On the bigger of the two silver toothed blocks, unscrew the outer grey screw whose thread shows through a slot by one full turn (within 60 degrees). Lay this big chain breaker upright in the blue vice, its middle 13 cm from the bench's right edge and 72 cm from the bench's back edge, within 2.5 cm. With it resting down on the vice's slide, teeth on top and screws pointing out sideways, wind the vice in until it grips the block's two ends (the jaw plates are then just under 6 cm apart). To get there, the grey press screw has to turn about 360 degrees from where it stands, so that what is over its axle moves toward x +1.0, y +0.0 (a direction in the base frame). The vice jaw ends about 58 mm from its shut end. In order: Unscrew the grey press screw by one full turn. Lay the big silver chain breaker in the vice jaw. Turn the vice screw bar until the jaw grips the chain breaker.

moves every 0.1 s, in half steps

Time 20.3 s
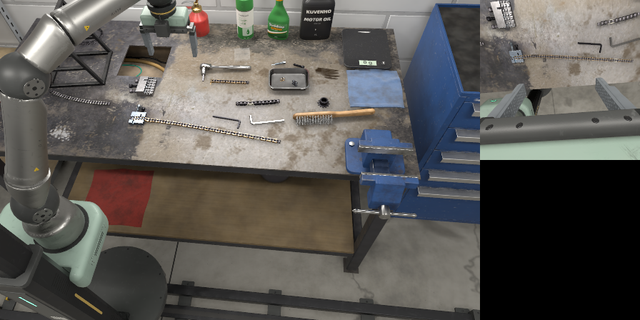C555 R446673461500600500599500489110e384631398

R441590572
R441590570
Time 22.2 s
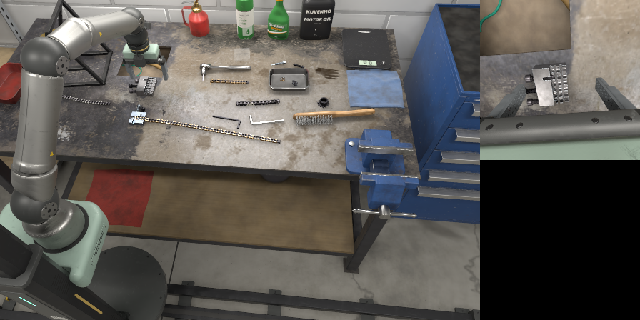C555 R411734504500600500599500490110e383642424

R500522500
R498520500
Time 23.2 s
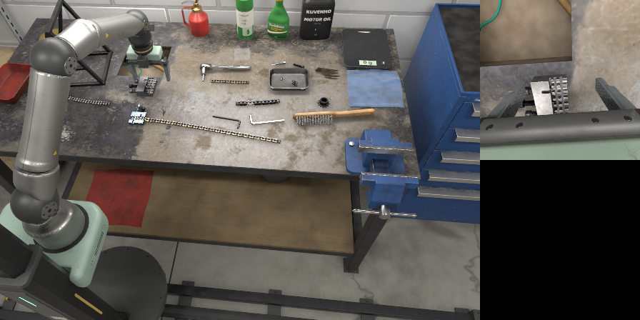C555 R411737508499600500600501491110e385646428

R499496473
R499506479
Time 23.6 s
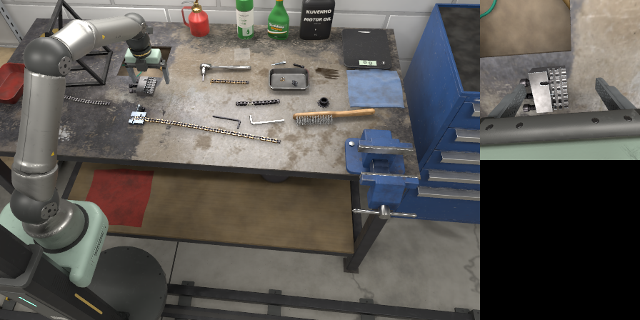C555 R411738504500600501600500490110e384643425

R502512515
R503512521
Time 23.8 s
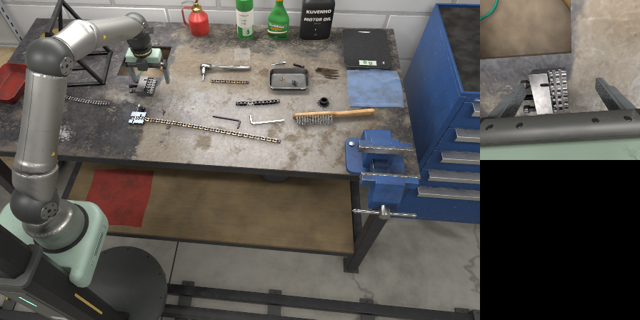C555 R411738505499600501600501491110e384644426

R503510519
R501502513
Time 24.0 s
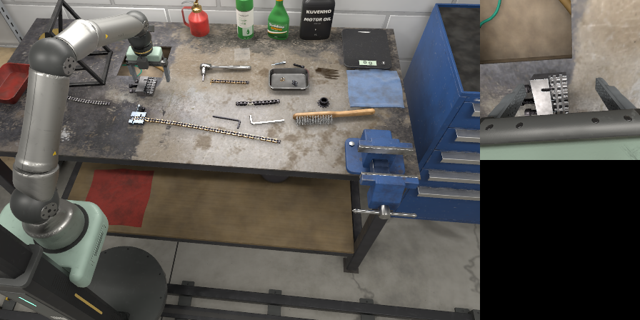C555 R411738507498600500600502491110e385646428

R501494502
R500494485
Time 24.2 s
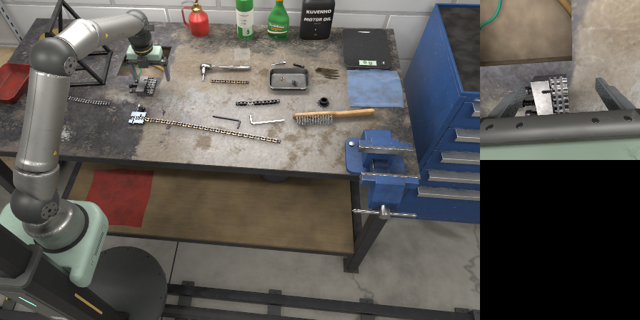C555 R411738508499600500600501491110e385646428

R499496473
R499506481e504490484
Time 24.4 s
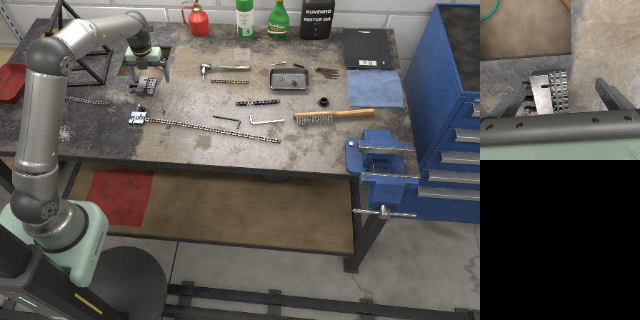C555 R411737505500600500600500490110e384644426

R499516496
R500512506
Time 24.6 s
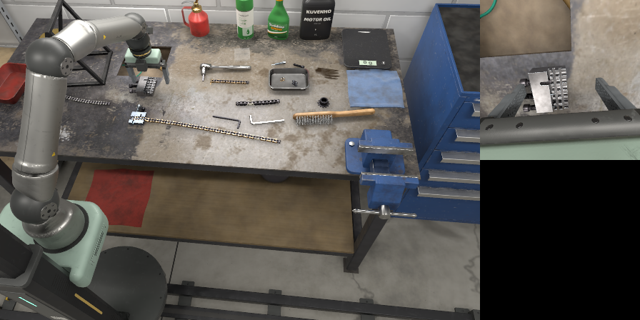C555 R411738504500600500600500490110e385643425

R502512515
R503512521
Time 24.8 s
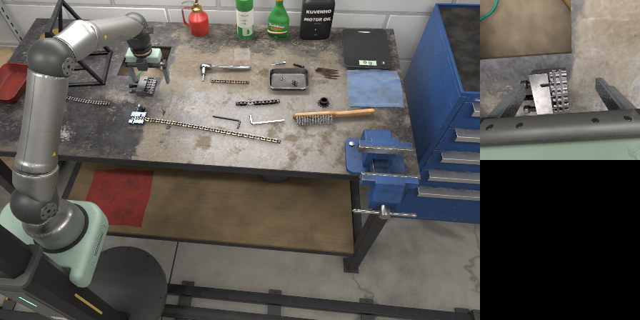C555 R411738505499600501600501491110e385644426

R503510519
R503502513
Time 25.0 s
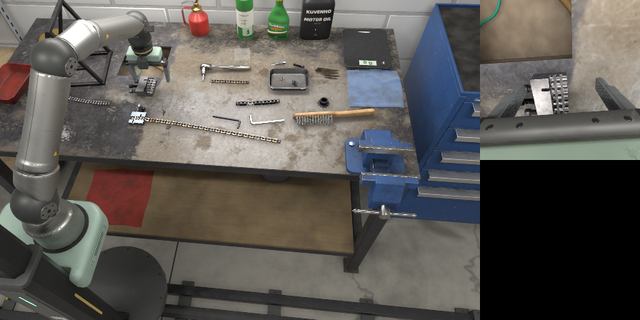C555 R411738507498600500600502491110e386646427

R499494504
R483490487
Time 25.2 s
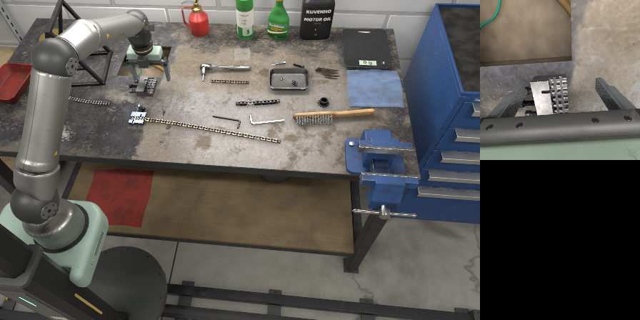C555 R411737508499600500600501490110e385646428

R465490475
R458492471
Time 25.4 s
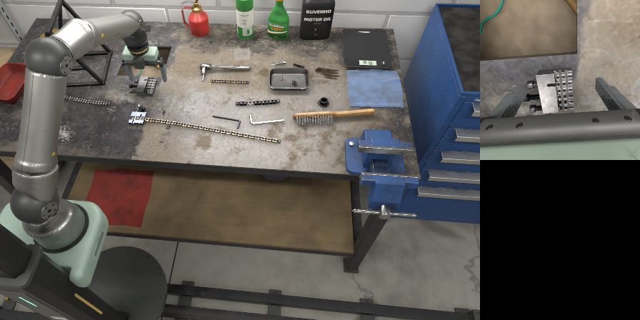C555 R409736506500600500600500490110e383643425

R462496472
R478498482
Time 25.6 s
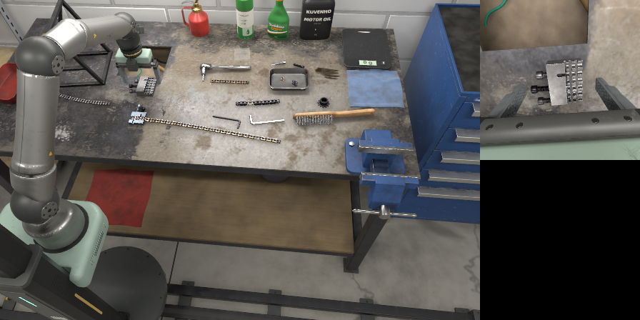C555 R403736502500600500600500490110e380640422

hold
R500500500
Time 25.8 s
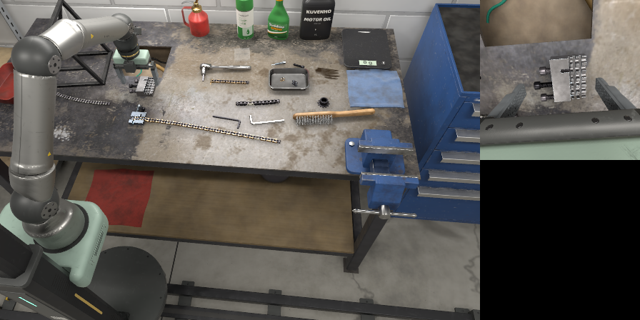C555 R402736501500600500600500490110e380640422

hold
R500502500
R500518500
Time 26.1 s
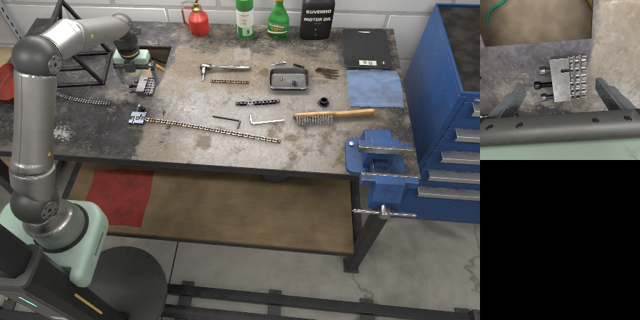C555 R402736501500600500600500490110e380640422

R500534500
R500534502
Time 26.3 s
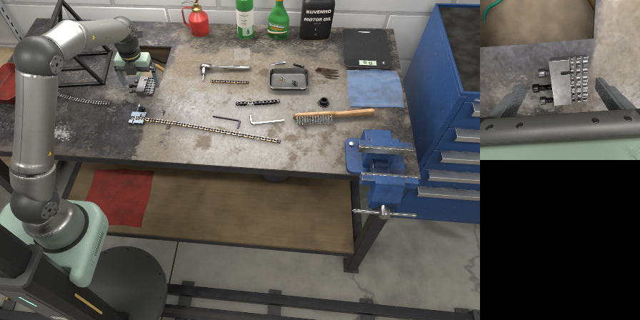C555 R402738501500600500600500490110e381641423

R500526500
R500514500
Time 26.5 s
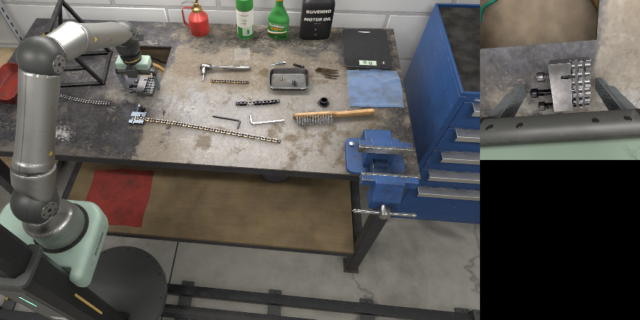C555 R402742501500600500600500490110e381641424

hold
hold
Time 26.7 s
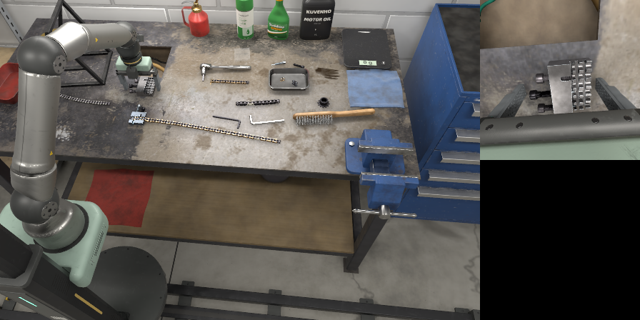C555 R402743501500600500600500490110e381642424

R500500500500500500460
hold
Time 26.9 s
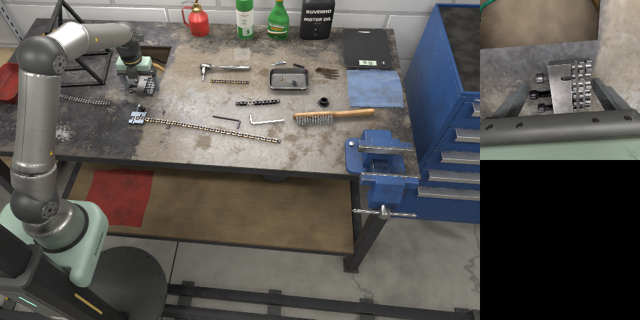C555 R402743501500600500600500490089e381642424

hold
hold
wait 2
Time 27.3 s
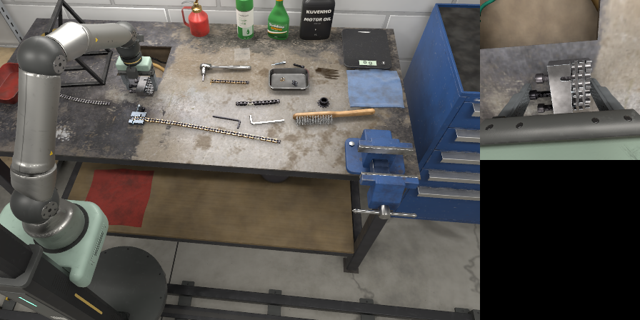C555 R402743501500600500600500490089e381642424

R500476500
R502452499
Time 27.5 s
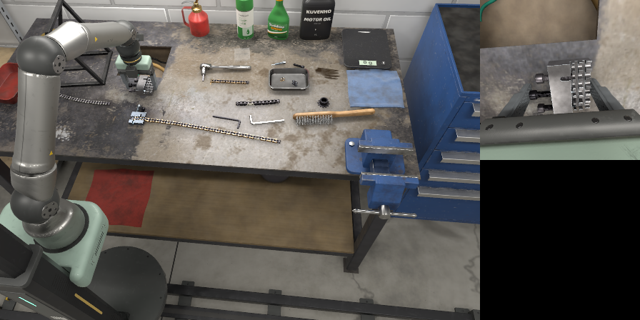C555 R402742501500600500600500490089e381641424

R517436490
R533430477
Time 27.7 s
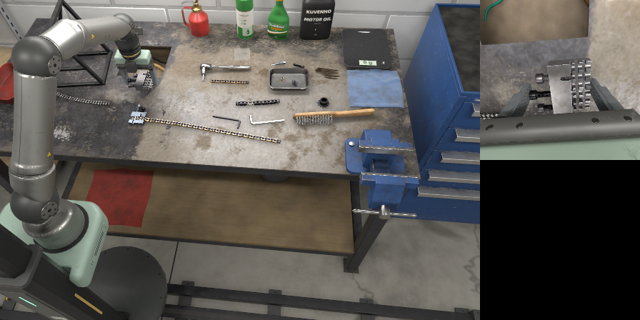C555 R405733499500600500600500490089e380639421

R548428465500502500500
R558428457
